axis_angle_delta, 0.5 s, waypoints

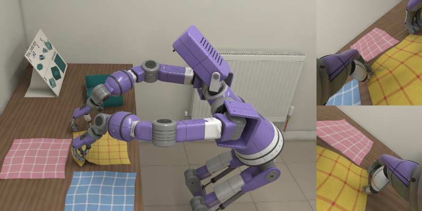R 743 -102 30, -1 0 -100, 100 0 -1, 44, tips 15 17 125, 21 76 125, 4 76 125, -12 77 122. L 719 105 33, 0 0 -100, -100 0 0, 0, tips 13 -42 123, 21 -45 124, 2 -50 126, -12 -46 121. Base. Camera 551 1277 1051, -11 -84 -54, -99 10 6

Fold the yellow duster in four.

right position: 0.5 1.6 -0.5; thumb: 0.0 0.0 0.0; index: 0.0 0.0 0.0; middle: 0.0 0.0 0.0; ring: 0.0 0.0 0.0
left position: 0.0 0.0 0.0; gripper: 0.0; thumb: 0.7 -2.9 -1.5; index: -0.3 1.7 -0.9; middle: 0.3 1.1 -0.5
base: 0.0 0.0 0.0
